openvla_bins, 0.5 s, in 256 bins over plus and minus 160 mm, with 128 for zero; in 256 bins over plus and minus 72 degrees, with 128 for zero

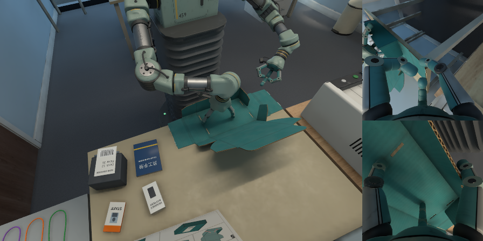R 167 -45 853, 2 34 94, 75 -63 21, 142, tips 0 -83 147, 71 41 147, -71 41 147. L 435 -198 956, -51 84 18, 35 1 94, 9, tips 0 0 146, 16 -10 108, -16 -10 108. Base. Camera 704, -7 -58 -81

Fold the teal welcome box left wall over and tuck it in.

128 128 128 128 128 128 240 128 128 128 128 128 128 128 128 128 124 153 116 128 128 128 18 128 128 128 128 128 128 128 128 128 128 128 128
